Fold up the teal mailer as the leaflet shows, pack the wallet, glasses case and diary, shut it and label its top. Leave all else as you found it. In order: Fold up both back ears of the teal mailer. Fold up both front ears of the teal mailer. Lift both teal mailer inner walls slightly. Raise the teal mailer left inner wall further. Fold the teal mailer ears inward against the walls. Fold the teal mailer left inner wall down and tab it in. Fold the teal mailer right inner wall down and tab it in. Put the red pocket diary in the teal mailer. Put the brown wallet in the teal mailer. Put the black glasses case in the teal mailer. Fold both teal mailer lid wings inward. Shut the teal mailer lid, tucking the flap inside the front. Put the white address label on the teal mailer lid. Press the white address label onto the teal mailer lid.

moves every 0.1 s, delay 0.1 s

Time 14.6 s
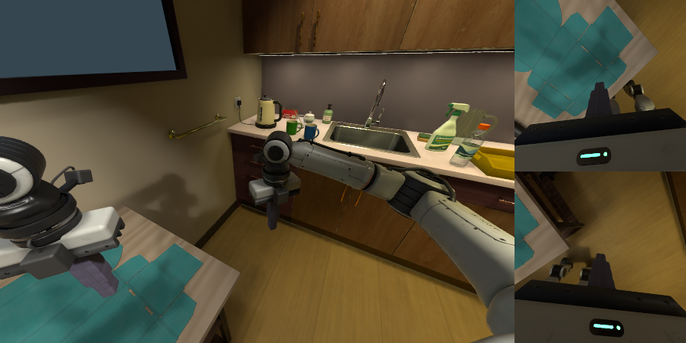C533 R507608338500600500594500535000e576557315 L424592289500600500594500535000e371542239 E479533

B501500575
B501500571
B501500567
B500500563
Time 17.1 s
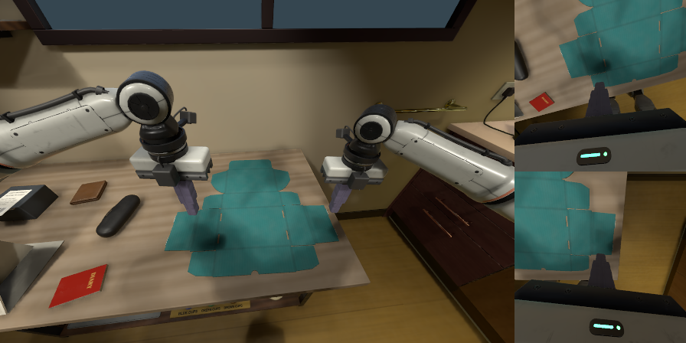C543 R556604322500600500599500489000e607553269 L460588314500600500599500489000e390538294 E505542

hold
hold
hold
hold
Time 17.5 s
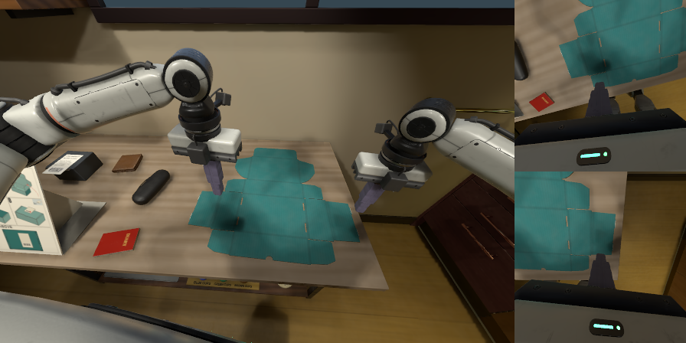C545 R566603314500600500598500478000e611552256 L470587318500600500597500478000e398537306 E512545

hold
R500513518500499500500 L495517518500499500500
R500526537500497500500 L490533537500498500500
R499531544500497500500 L487540544500497500500
R499530543500497500500 L488539543
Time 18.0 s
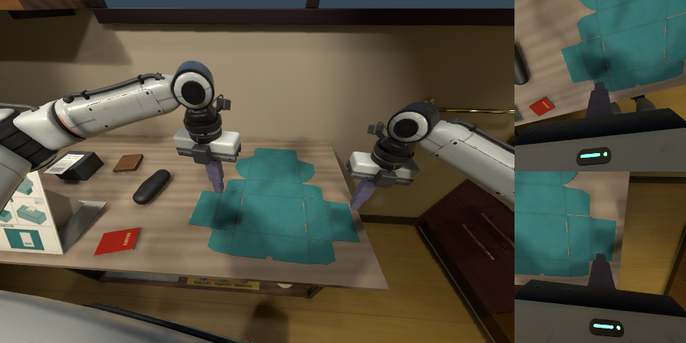C545 R566609322500600500598500480000e607554261 L468594326500600499598500479000e398540306 E512545

R499530542501496499500 L488538542501498500500
R499530543501497499500 L488537543501497500500
R500529541501497500500 L489537541501497500500
R500526539501497500500 L490535538501498499500
